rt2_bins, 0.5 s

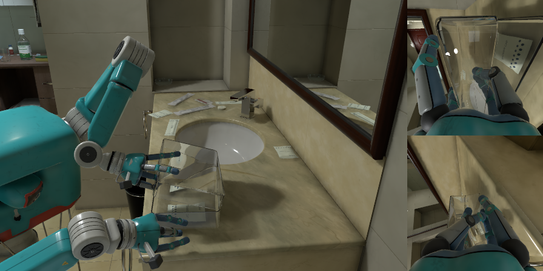R 605 162 65, 30 88 -37, -79 2 -61, 0, tips 0 19 113, 18 0 131, 0 23 131, -18 0 131. L 471 263 110, 69 63 -36, 29 -69 -67, 62, tips 0 5 121, 77 0 120, 0 -71 125, -7 0 119. Camera 1040 -292 583, -58 71 -40, 78 63 0

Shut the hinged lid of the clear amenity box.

0 128 128 128 128 128 128 255 128 128 128 128 128 128 128 128 128 128 128 128 120 120 103 106 150 121 147 128 128 128 136 128 124 128 125 126 128 128 128
